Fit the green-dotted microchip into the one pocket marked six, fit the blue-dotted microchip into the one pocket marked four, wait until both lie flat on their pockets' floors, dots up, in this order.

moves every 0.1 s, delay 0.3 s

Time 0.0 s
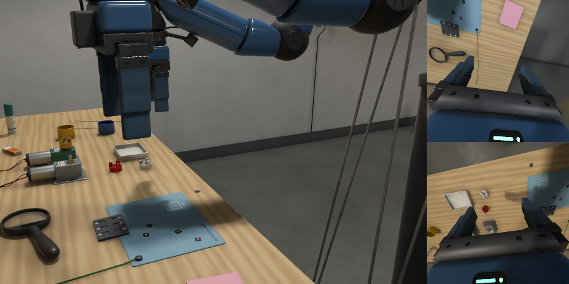C518 R464555477500600500541500409094e539520492 L471534365500600500541500409094e546498383

hold
R500502500 L500502500
R500509500e500509500 L500509500e500509500
R500517500e500518500 L501517500e500518500
R500522500e501522500 L500522500e501522500
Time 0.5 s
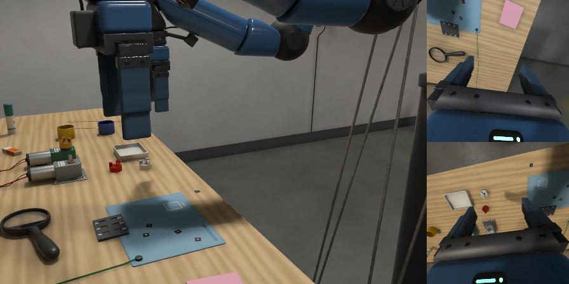C518 R464555477500600500541500409094e539520492 L471534365500600500541500409094e546498383

R500525500e502521500 L499525500e501521500
R501524500e501520500 L500524500e501521500
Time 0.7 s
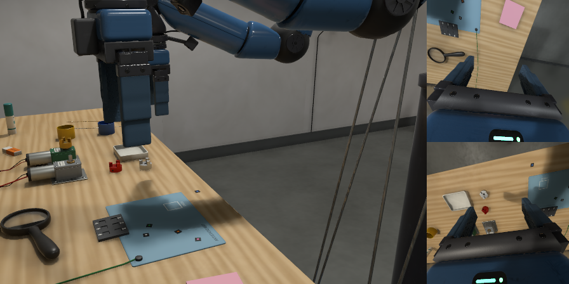C518 R464557477500600500541500409094e539521492 L471536365500600500541500409094e546500383

R501519500e500520500 L501519501e500520500
R500518500e500520500 L500517500e500520500
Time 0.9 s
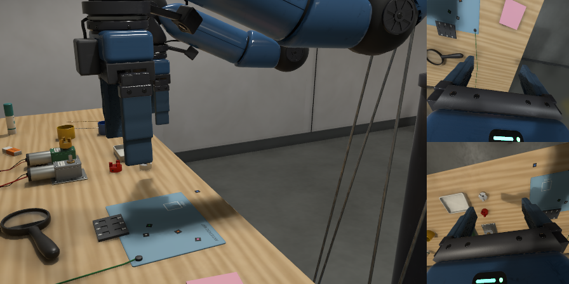C518 R464563477500600500541500409094e539526492 L471543365500600500541500409094e546505383

R500517500e499520500 L500517500e499519500
R500512500e498518500 L500512500e499517500
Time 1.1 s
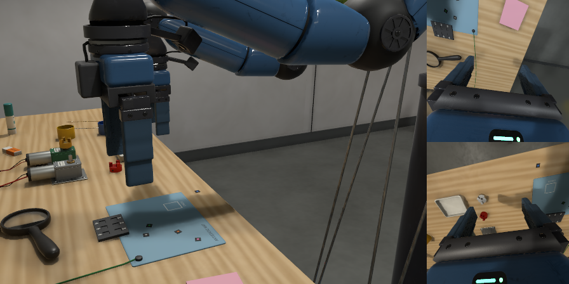C518 R464569477500600500541500409094e539531492 L471548365500600500541500409094e546509384

R500504500
hold
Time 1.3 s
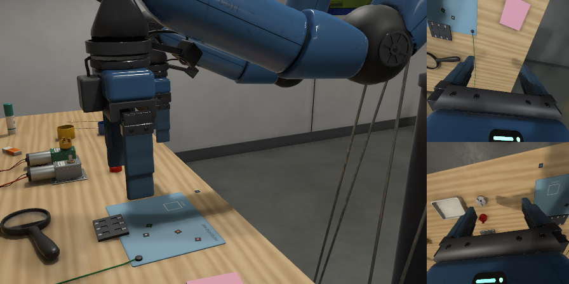C518 R464573477500600500541500409094e539535492 L471552365500600500541500409094e546514384

hold
hold
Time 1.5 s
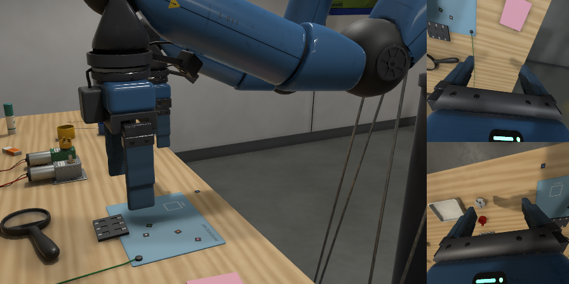C518 R464575477500600500541500409094e539539492 L471554365500600500541500409094e546518383

hold
R501502488500503500460
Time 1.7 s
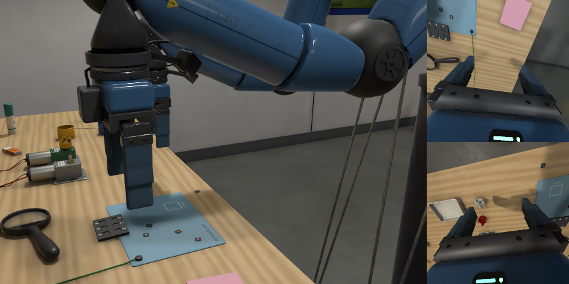C518 R464575477500600500541500409094e539540492 L471554365500600500541500409094e545518383

R501504474500507500460
R501505461500509500460
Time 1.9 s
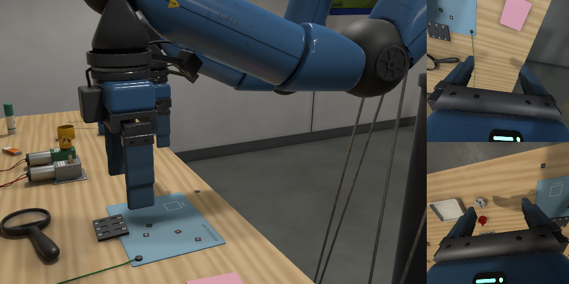C518 R464575477500600500541500409094e539540492 L471554365500600500541500409094e545518383

R502506452500509500460
R502506449500509500460 L501500500
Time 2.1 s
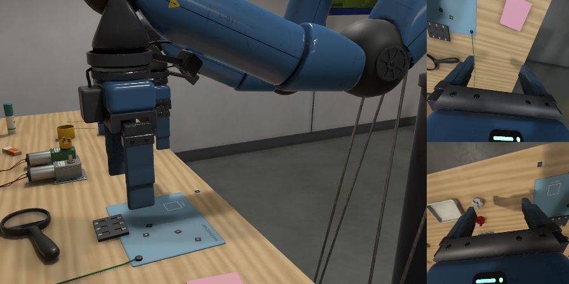C518 R464575474500600500539500408094e539540491 L471554365500600500541500409094e545518383

R502506448499510500473 L501500500
R502507448499510500500
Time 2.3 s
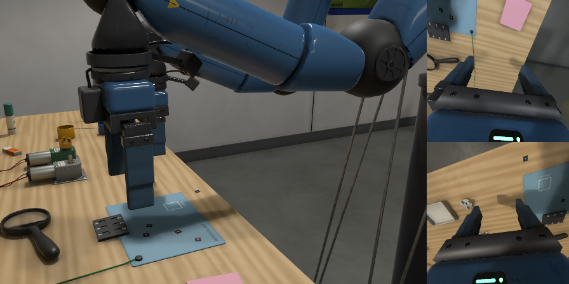C518 R464576466500600500533500405071e538539489 L471554365500600500541500409094e545518383

R502508449500510500500
R502509449500510500500
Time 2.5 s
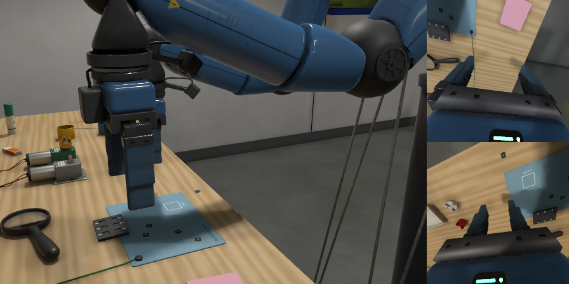C518 R465578452500600501524501403035e536538485 L471554365500600500541500409094e546518383

R502511450499509500500
R501512458499509501500
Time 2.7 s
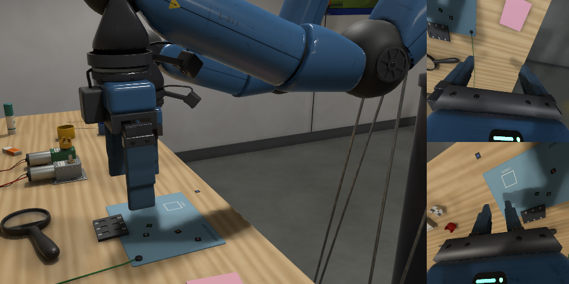C518 R466580440500600501516501401030e534537481 L471554365500600500541500409094e546518383

R501512468499509501500
R501510482499507500500
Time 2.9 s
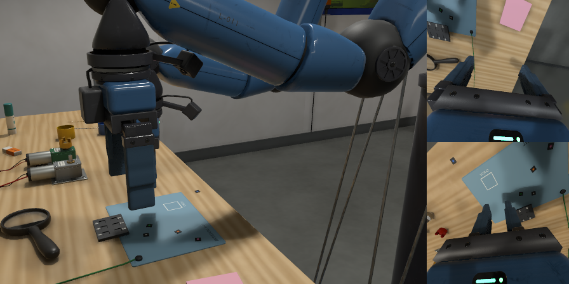C518 R466582429500600501509501400030e531535476 L471554365500600500541500409094e546518384

R500507493
R500504498
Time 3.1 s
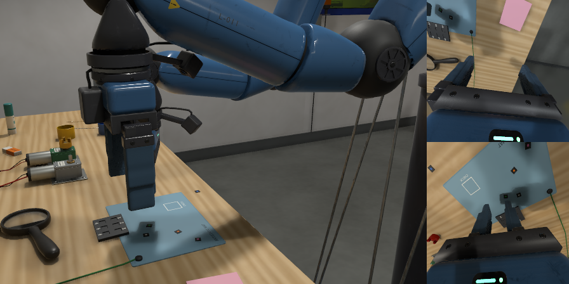C518 R466585420500600501502501400030e529532471 L471554365500600500541500409094e546518384

hold
hold
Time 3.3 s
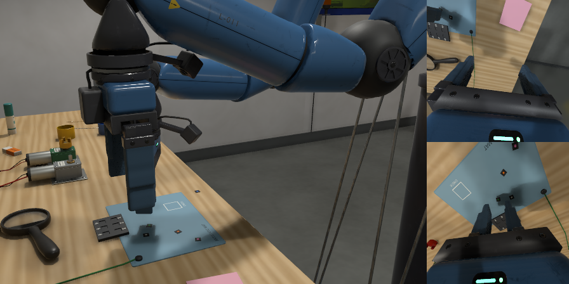C518 R466587417500600501498501400030e528531468 L471554365500600500541500409094e546518383

hold
R500495500500502500500
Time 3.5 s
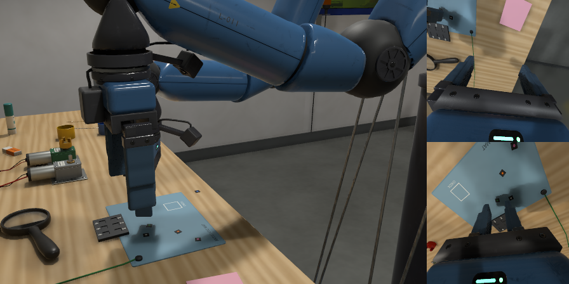C518 R466588417500600500497500400030e528531468 L471554365500600500541500409094e546518383

R501492500500503500500
R501497500500503500500
R501504500500504500500
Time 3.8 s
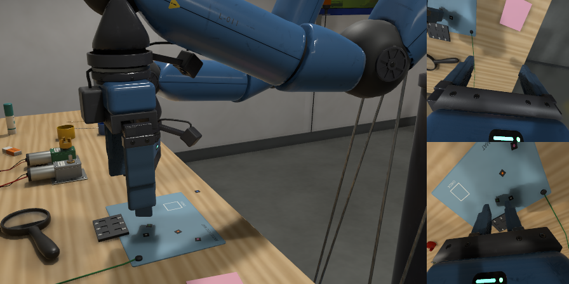C518 R466588417500600500498500400030e528531468 L471554365500600500541500409094e546518384

R500505500
R500503500500501500500
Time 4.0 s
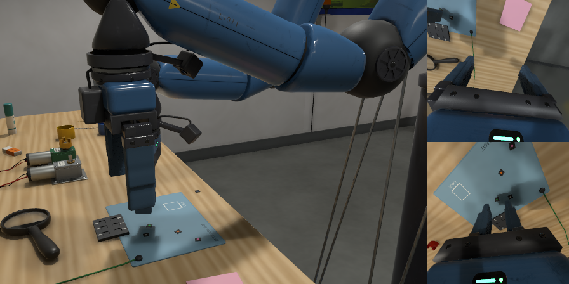C518 R466587416500600500496500400030e528531468 L471554365500600500541500409094e546518383

R500501500
hold
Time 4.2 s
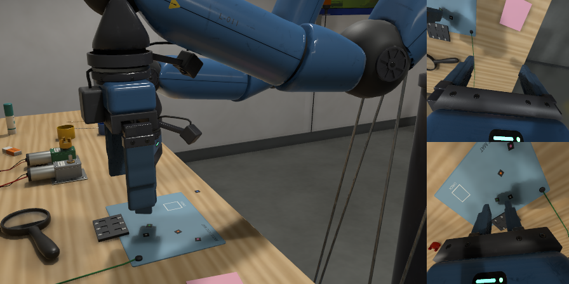C518 R467587416500600500492500400030e528531468 L471554365500600500541500409094e546518383

hold
R500510501500497500483
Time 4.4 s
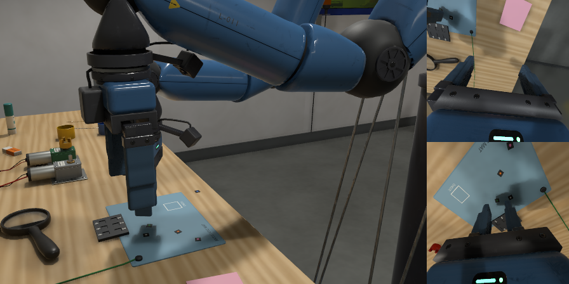C518 R467588416500600500492500400030e528531468 L471554365500600500541500409094e546518383

R500519502500495500500
R500518501
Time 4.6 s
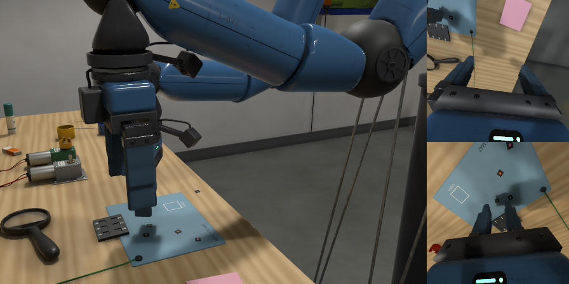C518 R467588416500600500491500400030e528531468 L471554365500600500541500409094e546518383

R500512500
R500508500
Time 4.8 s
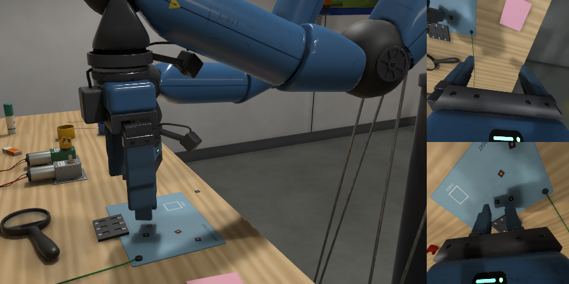C518 R467590417500600500493500400030e528531468 L471554365500600500541500409094e546518383

R500507500
R500505500
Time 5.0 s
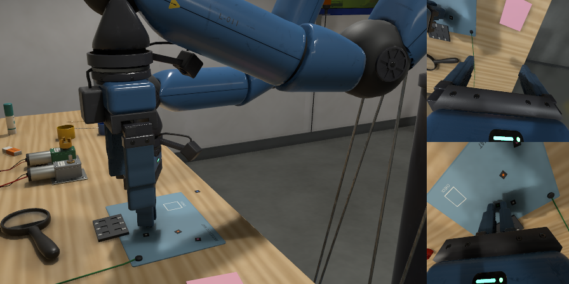C518 R467594417500600500496500400013e528531468 L471554365500600500541500409094e546518383

hold
hold
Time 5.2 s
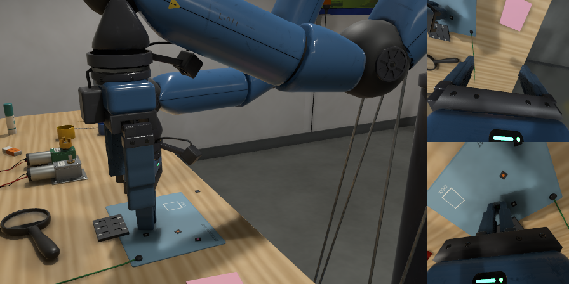C518 R466596417500600500496500400013e528531468 L471554365500600500541500409094e546518383

R500506500500500500497
R500505500
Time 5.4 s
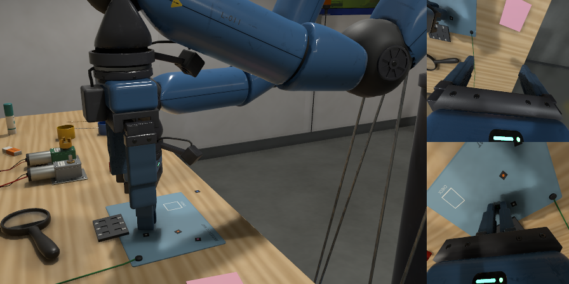C518 R466596417500600500496500400013e527531468 L472554365500600500541500409094e546518384

hold
hold
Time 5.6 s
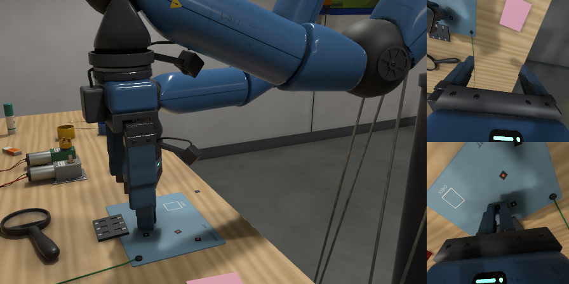C518 R466596417500600500496500400013e527531468 L471554365500600500541500409094e546518384

hold
hold
hold
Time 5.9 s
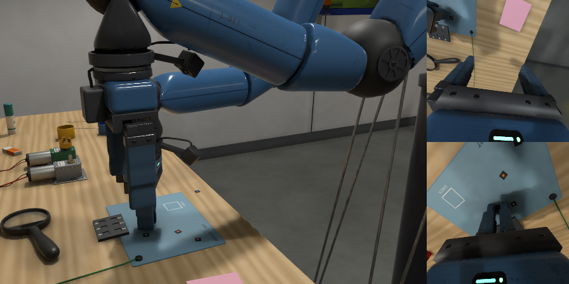C518 R466596417500600500496500400011e527531468 L471554365500600500541500409094e546518383

R500505500500500500497
hold
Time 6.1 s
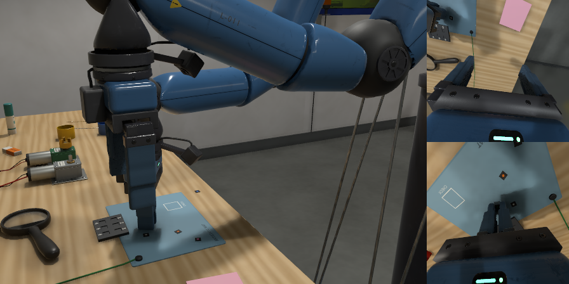C518 R467596417500600500496500400010e527531468 L471554365500600500541500409094e546518383

hold
hold
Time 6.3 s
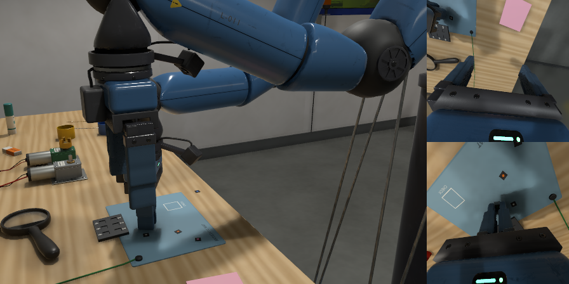C518 R467596417500600500496500400007e527531468 L471554365500600500541500409094e546518383

hold
hold
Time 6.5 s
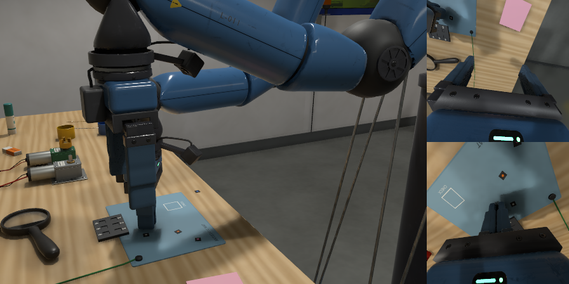C518 R467596417500600500496500400006e527531468 L471554365500600500541500409094e546518383

R500505501
hold
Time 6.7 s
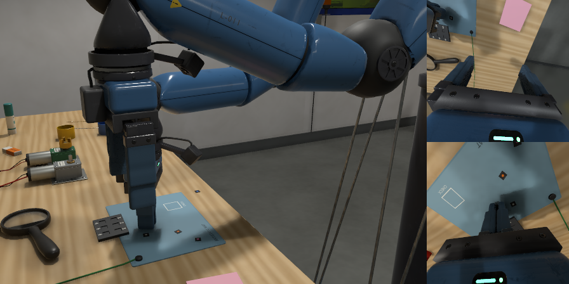C518 R467596417500600500496500400006e527531468 L471554365500600500541500409094e546518383

hold
hold
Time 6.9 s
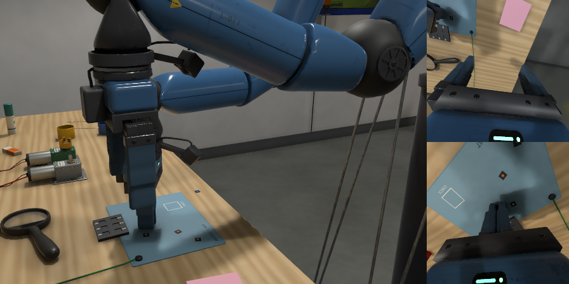C518 R467596417500600500496500400006e527531468 L471554365500600500541500409094e546518383

hold
hold
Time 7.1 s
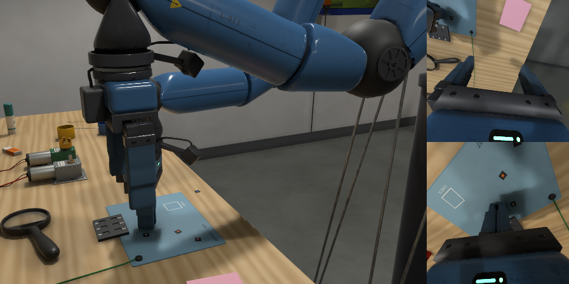C518 R467596417500600500496500400006e527531468 L471554365500600500541500409094e546518383

hold
hold
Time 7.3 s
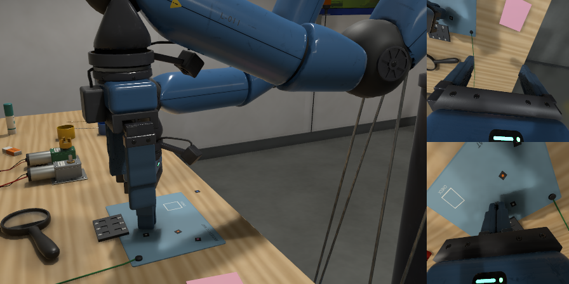C518 R467596417500600500496500400006e527531468 L471554365500600500541500409094e546518383

hold
hold
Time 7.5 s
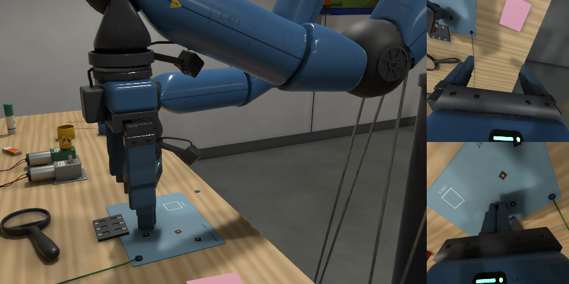C518 R467596417500600500496500400006e527531468 L471554365500600500541500409094e546518383

hold
hold
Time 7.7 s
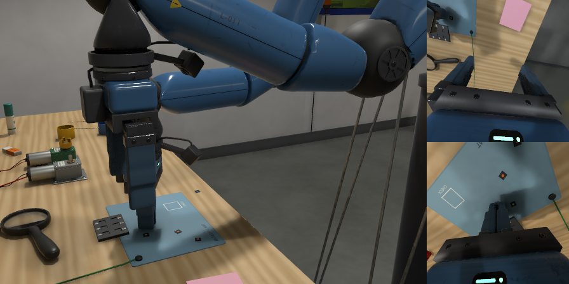C518 R467596417500600500496500400006e527531468 L471554365500600500541500409094e546518383

hold
hold
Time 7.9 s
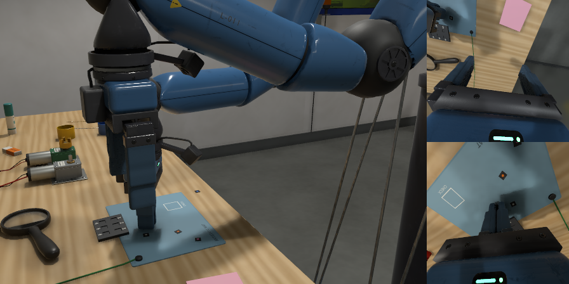C518 R467596417500600500496500400006e527531468 L471554365500600500541500409094e546518383

hold
hold
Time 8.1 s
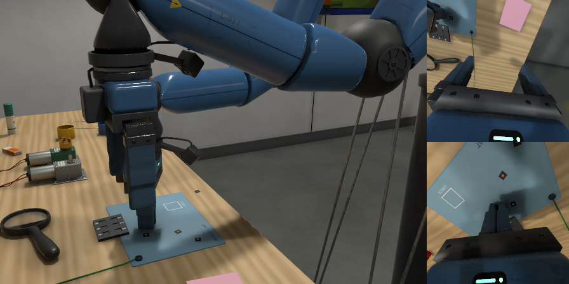C518 R467596417500600500496500400006e527531468 L471554365500600500541500409094e546518383

hold
hold
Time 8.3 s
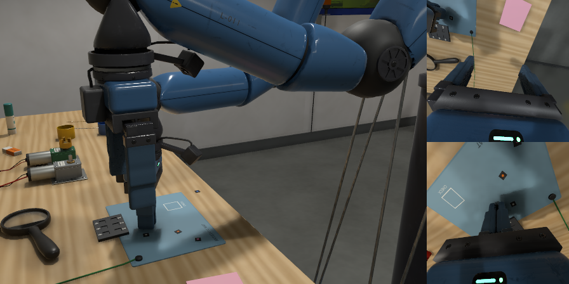C518 R467596417500600500496500400006e527531468 L471554365500600500541500409094e546518383

hold
hold
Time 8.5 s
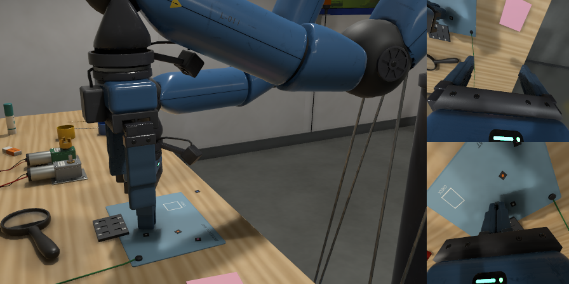C518 R467596417500600500496500400006e527531468 L471554365500600500541500409094e546518383

hold
hold
